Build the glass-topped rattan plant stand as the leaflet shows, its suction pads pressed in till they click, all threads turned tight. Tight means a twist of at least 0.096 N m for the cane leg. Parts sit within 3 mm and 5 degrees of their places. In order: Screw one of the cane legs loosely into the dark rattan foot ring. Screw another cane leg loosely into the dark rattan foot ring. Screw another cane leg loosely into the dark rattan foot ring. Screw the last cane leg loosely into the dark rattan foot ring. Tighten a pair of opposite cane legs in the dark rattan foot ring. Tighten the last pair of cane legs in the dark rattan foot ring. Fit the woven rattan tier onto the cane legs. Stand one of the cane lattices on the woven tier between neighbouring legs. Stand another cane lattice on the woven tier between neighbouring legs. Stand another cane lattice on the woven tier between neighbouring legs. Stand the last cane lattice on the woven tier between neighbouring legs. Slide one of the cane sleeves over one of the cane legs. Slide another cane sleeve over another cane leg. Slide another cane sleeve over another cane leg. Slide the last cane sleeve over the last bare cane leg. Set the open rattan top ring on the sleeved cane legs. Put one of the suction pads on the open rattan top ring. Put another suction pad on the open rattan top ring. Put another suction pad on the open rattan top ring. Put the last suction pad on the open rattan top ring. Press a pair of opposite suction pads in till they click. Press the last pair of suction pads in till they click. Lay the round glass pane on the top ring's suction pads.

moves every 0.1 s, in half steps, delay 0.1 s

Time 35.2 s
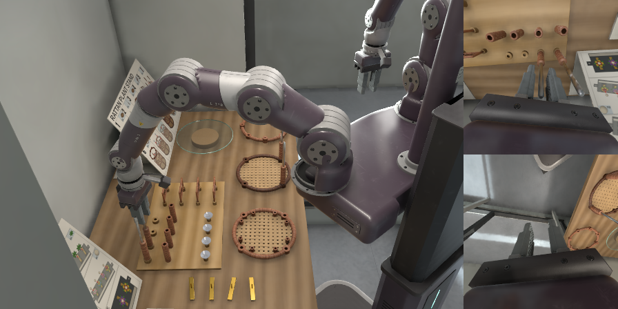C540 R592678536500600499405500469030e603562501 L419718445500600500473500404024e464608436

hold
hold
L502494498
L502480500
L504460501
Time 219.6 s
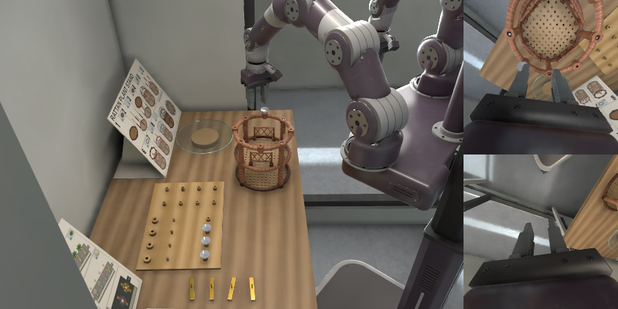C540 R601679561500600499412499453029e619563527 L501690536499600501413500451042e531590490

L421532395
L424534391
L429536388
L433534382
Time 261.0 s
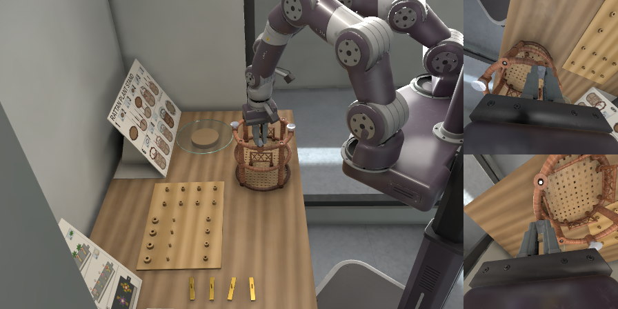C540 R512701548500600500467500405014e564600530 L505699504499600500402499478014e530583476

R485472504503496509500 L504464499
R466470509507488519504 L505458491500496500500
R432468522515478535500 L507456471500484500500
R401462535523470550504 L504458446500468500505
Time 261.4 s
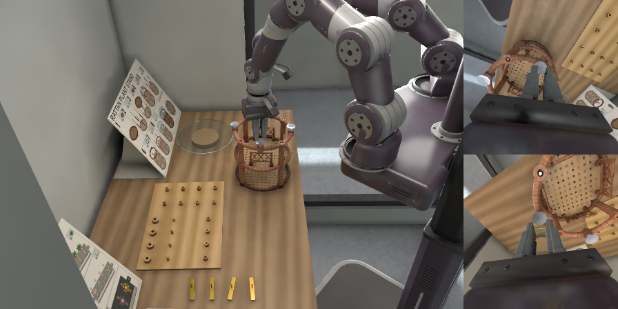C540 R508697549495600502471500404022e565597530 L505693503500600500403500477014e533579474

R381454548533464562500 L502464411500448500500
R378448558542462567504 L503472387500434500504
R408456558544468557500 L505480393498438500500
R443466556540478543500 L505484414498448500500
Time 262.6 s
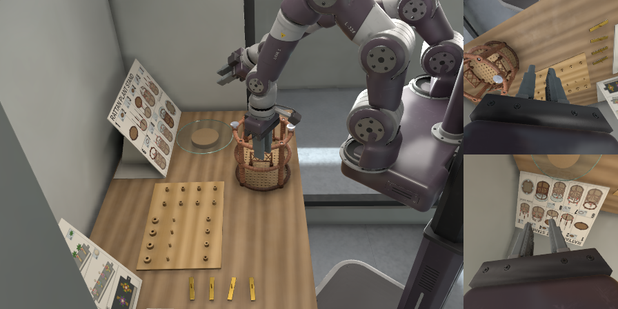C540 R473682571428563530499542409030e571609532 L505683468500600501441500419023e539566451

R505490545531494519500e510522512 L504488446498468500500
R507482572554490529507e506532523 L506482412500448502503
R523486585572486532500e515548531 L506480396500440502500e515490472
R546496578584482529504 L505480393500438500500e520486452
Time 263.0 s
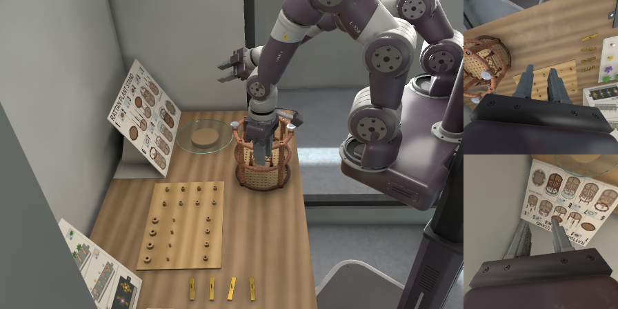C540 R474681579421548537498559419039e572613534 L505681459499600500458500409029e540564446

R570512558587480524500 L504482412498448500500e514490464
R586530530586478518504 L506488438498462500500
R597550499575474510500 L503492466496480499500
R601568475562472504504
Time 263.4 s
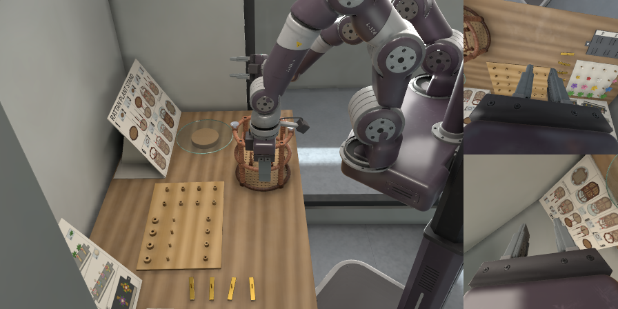C540 R488684591409507540495596472047e581630543 L505678440499600501495501400029e544562438

R602588455545472495500 L503498496498498502500
R600604445530472487505
R591606437515472482500
R579598435503474482504
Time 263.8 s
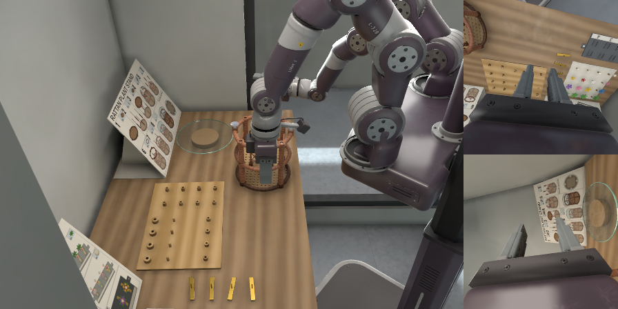C540 R509703582403504522504600501056e590640547 L506677439499600500497500400029e544562438

R561584447494480485500
R543574460492486489500
R526562476493492493500
R512546488
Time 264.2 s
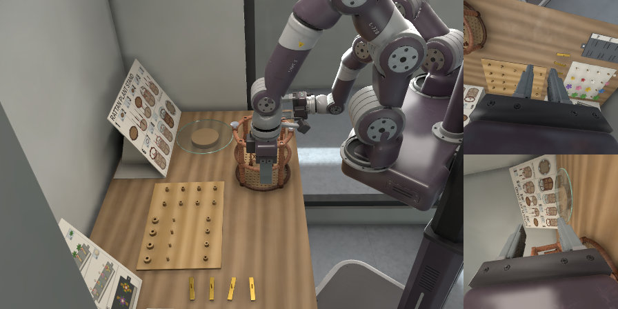C540 R520720571401514510514599499060e594648548 L506677439499600500497500400029e544562438

R505528497500498500500
R502512498
hold
hold
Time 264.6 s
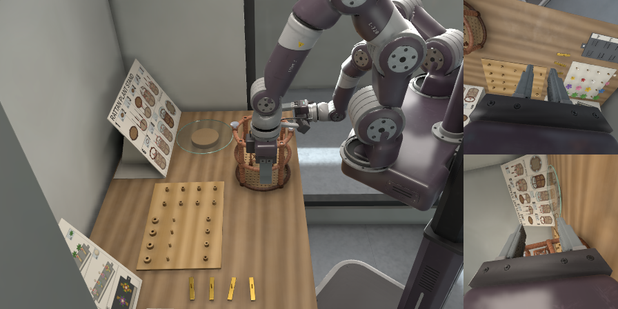C540 R520725571401514509514599498060e594652549 L505677439499600500497500400029e544562438

hold
hold
B501499501
B510496509
B524491523
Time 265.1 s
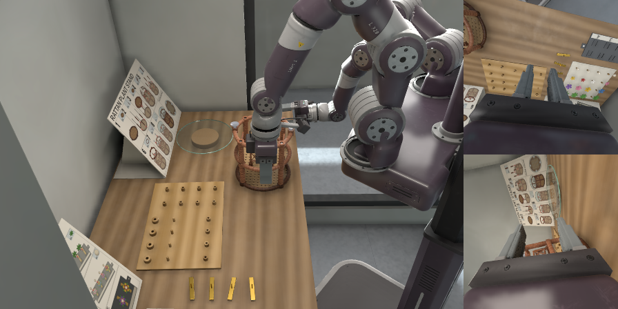C540 R520725571401514508514599499060e594652549 L505677439499600500497500400029e544562438

B538486536
B547483543
B549482545
B543484540
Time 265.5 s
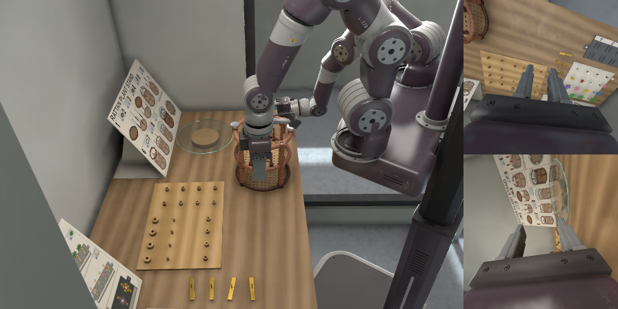C540 R498725577401514496514599500060e573652564 L499677445499600500509500400029e537562448

B531489529
B515495514
hold
hold
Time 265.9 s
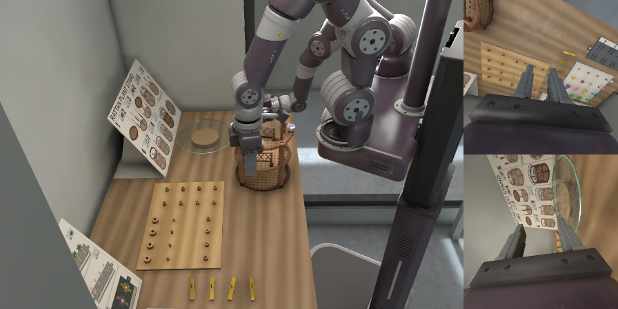C540 R488725578401514491514599501060e564651569 L496677446499600500514500401029e535561452

hold
hold
hold
hold
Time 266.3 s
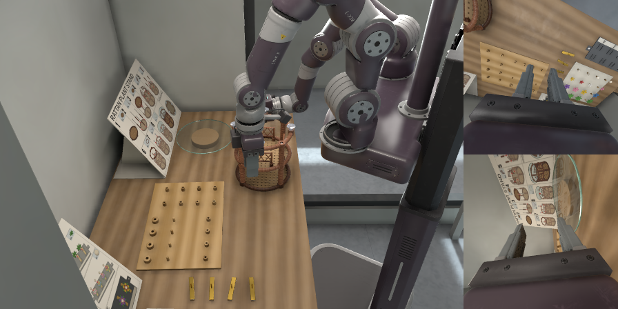C540 R488725578401514491514599501060e564652569 L496677446499600500514500401029e534562451

hold
hold
R500510500
R497526504
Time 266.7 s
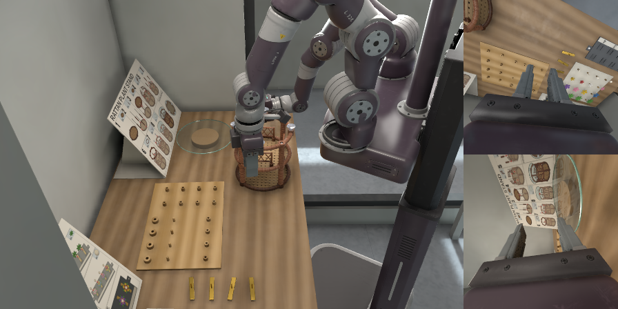C540 R488726578401514491514599501060e564652569 L496677446499600500514500401029e534562452

R495548503
R498562502
R500556500
R504536501
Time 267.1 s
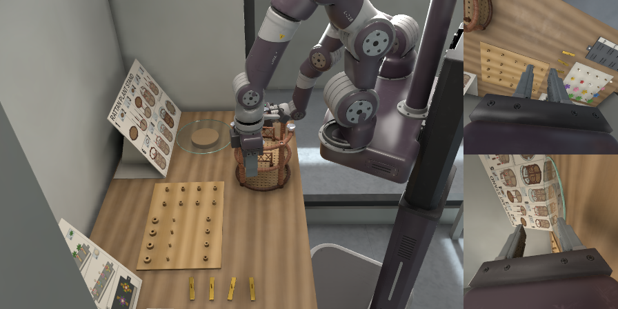C540 R487736579401514491514599501060e564661569 L496677446499600500514500401029e534562452

R504518501
hold
hold
hold
hold
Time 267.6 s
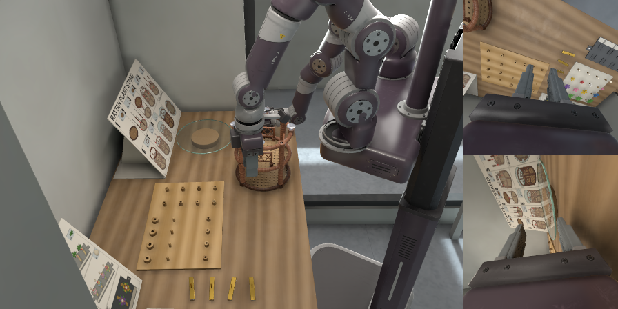C540 R487739579401514491514599501060e564667569 L496677446499600500514500401029e534562452

hold
hold
R500498498
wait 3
R494504499
R486510500500502500500
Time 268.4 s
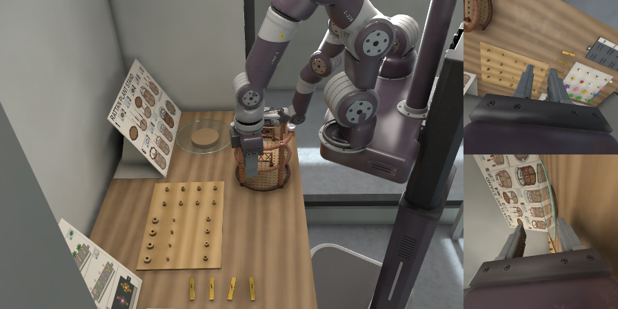C540 R487739578401514491514599501060e564667568 L496677446499600500514500401029e534562452

R478512499
R472508498
R466504495
R466500495
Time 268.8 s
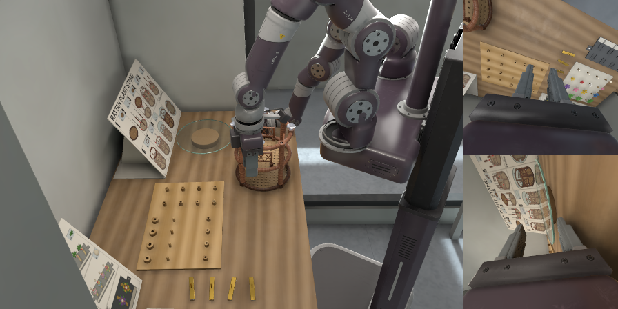C540 R482742578401514492514599501060e563670567 L496677446499600500514500401029e534562452

R470498497e481502495
R476496498500500500489e480500501 Le504504501
R486498498
hold
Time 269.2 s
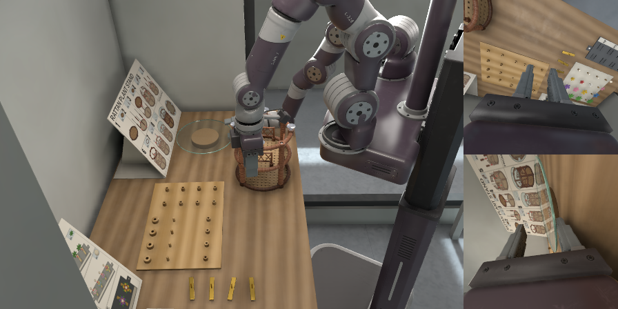C540 R475742578401514492514599501049e559672566 L496677446499600500514500401029e535562452

hold
R502496500500500500487
hold
R502498500500500500488
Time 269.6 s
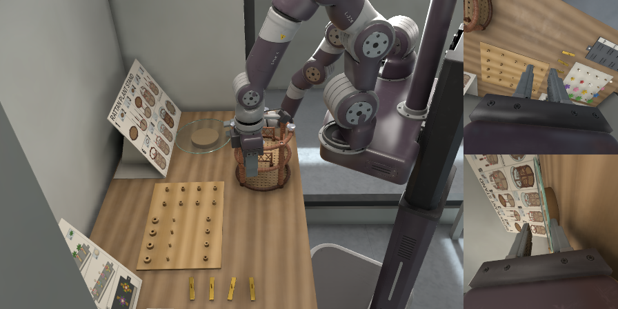C540 R475742578401514492514599501036e559672566 L496677446499600500514500401029e535562452

hold
R502498500502500500488
hold
R500498498500500500495
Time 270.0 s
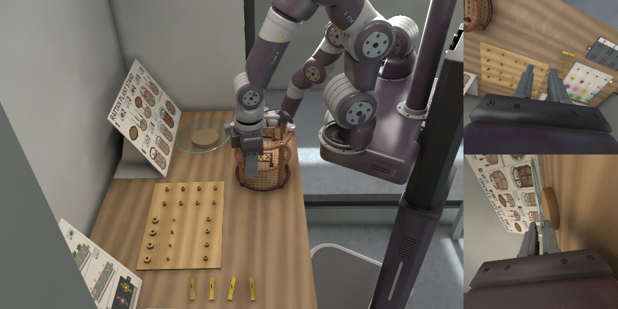C540 R475742578401514492514599501013e559672566 L496677446499600500514500401029e535562452

hold
R502496500500500500494
R502496500
hold
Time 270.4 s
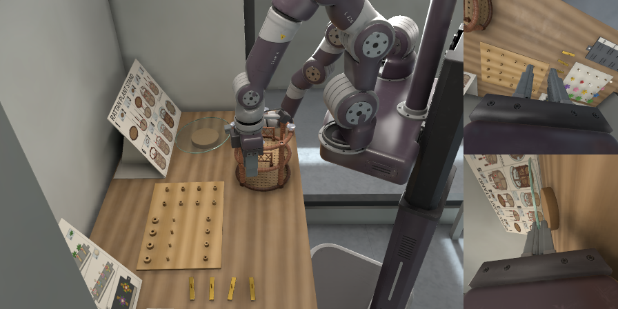C540 R475742577401515492515599501003e558672566 L496677446499600500514500401029e535562452

hold
hold
R502488500
R502476500
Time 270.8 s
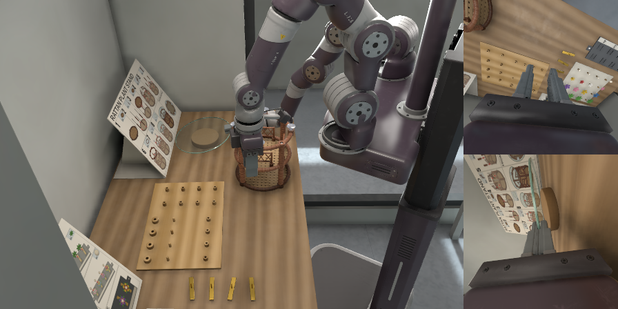C540 R475742578402516492516599501003e558670566 L496677446499600500514500401029e535562452

R502456500
R502438500
R500418498
R500406498
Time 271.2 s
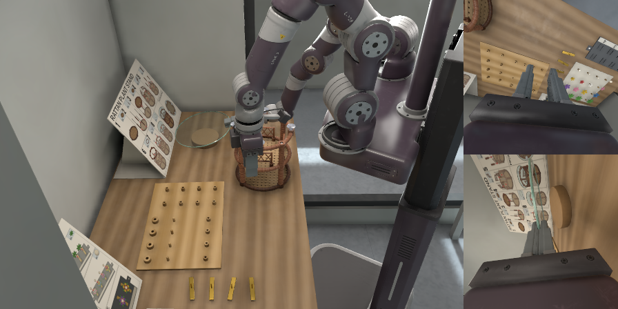C540 R475731578402517492517599501003e557658567 L496677446499600500514500401029e535562452

R500398498
R502398498499498506500
R509400495499496506500
R519402493499490506500 L502498500
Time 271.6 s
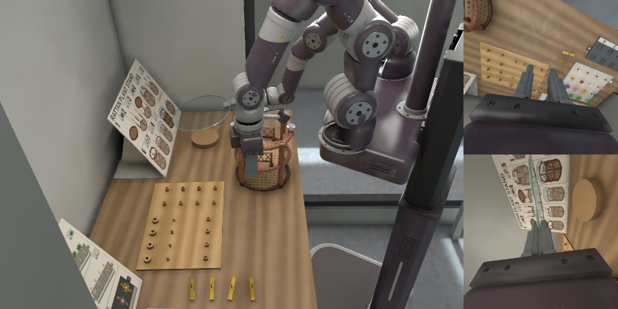C540 R476711577402516491516599501003e558639567 L496677446499600500514500401029e535562452

R536408489499484508500
R551418484498478510500
R570440477498472510500
R584456471498466510500
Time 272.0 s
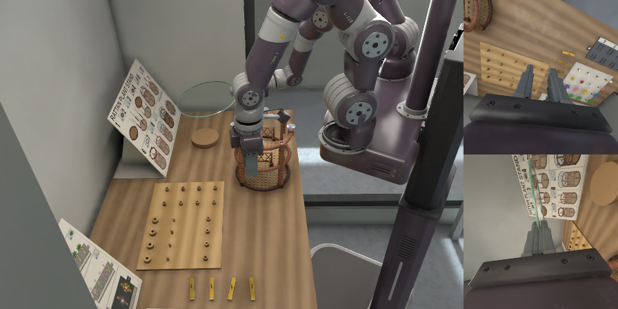C540 R484697575403514479514599503003e562627569 L496677446499600500514500401029e535562452

R589468463496462510500
R586472455496460512500
R584476442495460509500
R579478433495462509500
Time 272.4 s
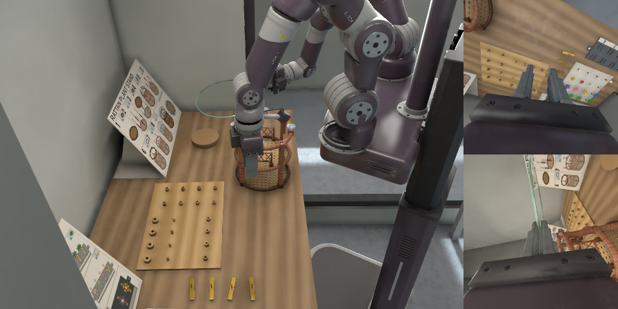C540 R504690565415508449507600504003e571621575 L496677446499600500514500401029e535562452

R573478424495462509500
R567478421495462507500
R558488428493466505500
R548502439493470505500
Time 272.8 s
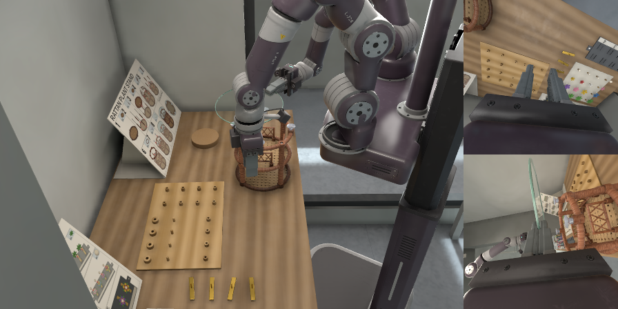C540 R516687551429504430503600503003e573620575 L496677446499600500514500401029e535562452

R535520457495480505500
R525534471495488503500
R512534486
R507524493498498502500
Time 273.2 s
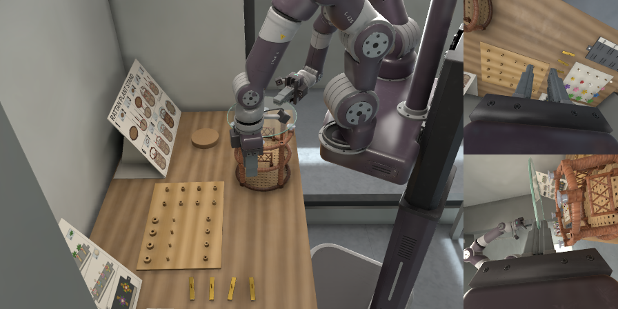C540 R522692543439501421501600500003e572624574 L496677446499600500514500401029e535562452

R502510498
hold
hold
R502496498495500503500
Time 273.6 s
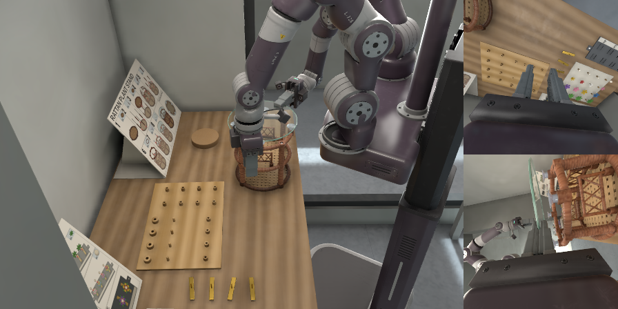C540 R522694543439501421501600501003e571628575 L496677446499600500514500401029e535562452

hold
hold
R504502501
R504508499
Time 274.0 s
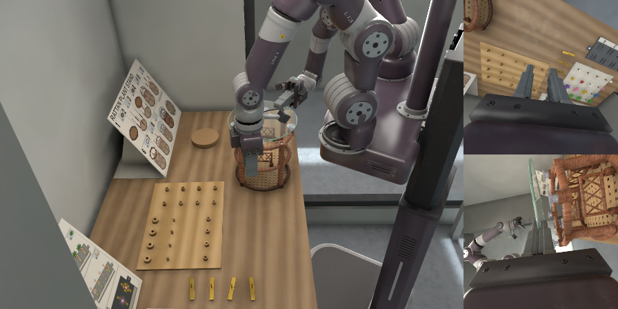C540 R522695543439500421501600500003e571629575 L496677446499600500514500401029e535562452

R504514499
R502516498
R502514500
R502510500
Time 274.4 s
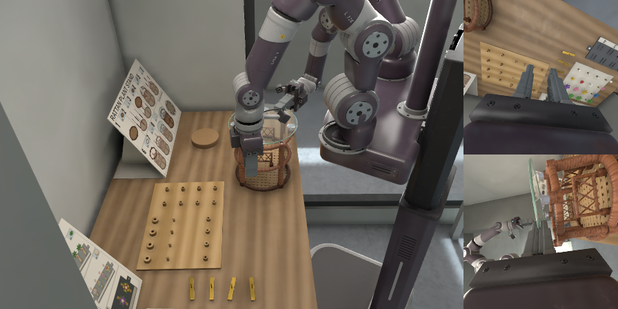C540 R522699543439500421500600500003e570632576 L496677446499600500514500401029e535562452

hold
hold
R502498498
hold
R502498498500500500511
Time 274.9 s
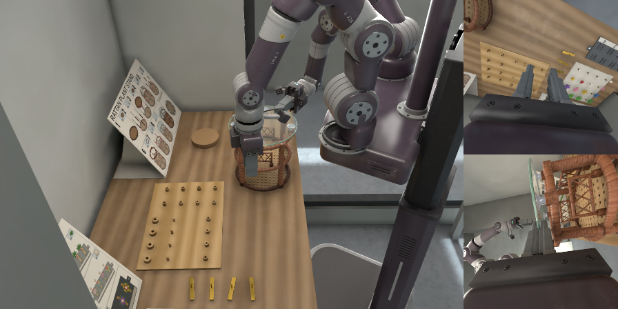C540 R522699543439499421500600499003e570633576 L496677446499600500514500401029e535562452

hold
hold
hold
R502498502
R507498509
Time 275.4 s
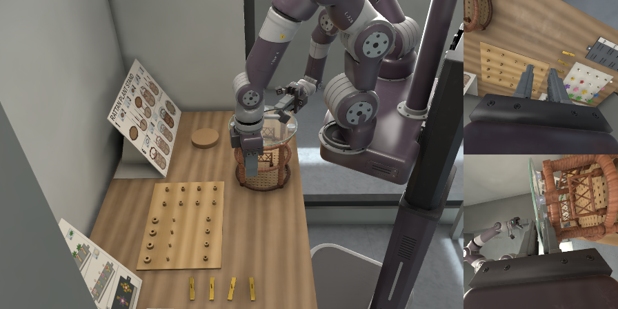C540 R522699542439500421500600499014e570633576 L496677446499600500514500401029e535562452

R514500516
R521500523
R526498528
R528498531
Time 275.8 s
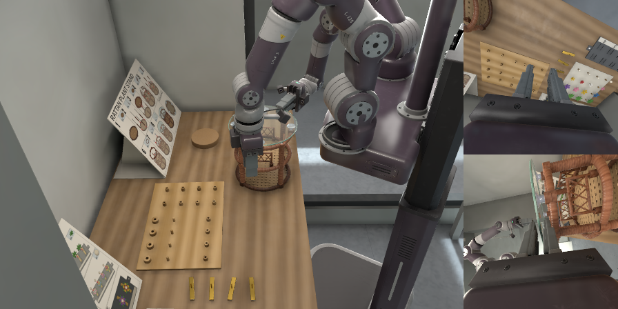C540 R525699547439499421500600499014e573633579 L496677446499600500514500401029e535562452

R527498533500500500504
R529498535
R530492539502500502516
R529476537
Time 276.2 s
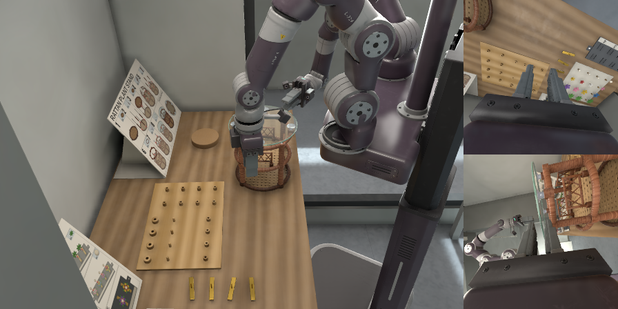C540 R531699554439499421500600499032e578634583 L496677446499600500514500401029e535562452

R523458532500498500518
R516444517
R507440505500498500508
R502448498
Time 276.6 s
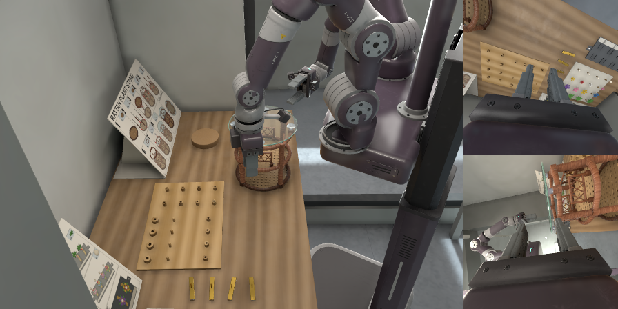C540 R535692559439500421500600499052e581628584 L496677446499600500514500401029e535562452

R502464498
R502482498
R502492500
hold
